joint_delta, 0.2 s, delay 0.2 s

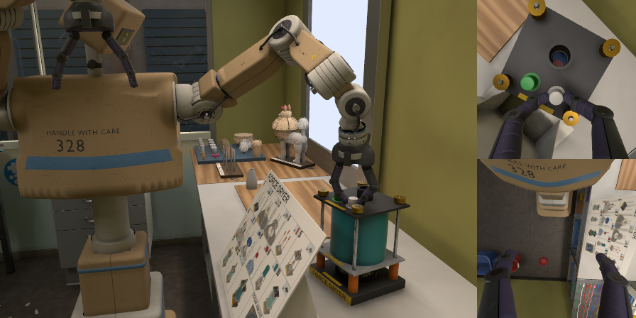R joints 152 -18 -127 47 49 107 -169, 281 45 524, 0 0 -100, 0 100 0, 126, tips 0 -74 146, 0 74 147. L joints -33 135 3 84 -66 35 -29, 315 595 242, -15 14 -98, 70 72 -1, 20, tips 0 18 145, 0 -19 147. Torso joints 531. Base. Camera 1141 190 576, -95 16 -26, 17 99 -2

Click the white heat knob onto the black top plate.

R499499500499500500500500 L512510495496491513491507t500503500i500495499 B500500500
